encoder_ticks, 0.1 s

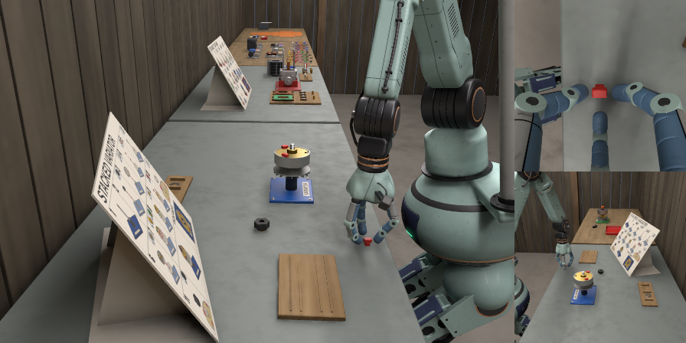R joints -50 15 134 -19 26 89, 193 261 20, 0 -1 -100, 93 -38 0, 30, tips 0 -23 146, 20 11 146, -20 11 146. Torso joints 192. Base. Camera 372 1157 512, 5 -93 -37, -100 -5 0
1479,2215,3574,1829,2342,3063,30,0,-23,146,20,11,146,-20,11,146,192,0,0,2048

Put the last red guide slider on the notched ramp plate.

1479,2215,3574,1828,2342,3063,25,0,-18,146,15,9,146,-16,9,146,192,0,0,2048
